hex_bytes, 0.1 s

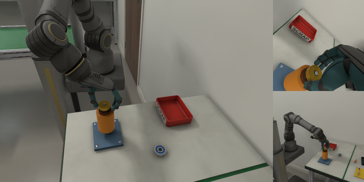R -76 330 360, -1 100 0, 100 1 -1, 38, tips 13 14 105, 18 65 106, 3 64 106. Camera 467, 3 61 79, 100 -4 0

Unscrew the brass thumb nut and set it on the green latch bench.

8008008007F87FCAB37697F981A8017FA7EF802800800800
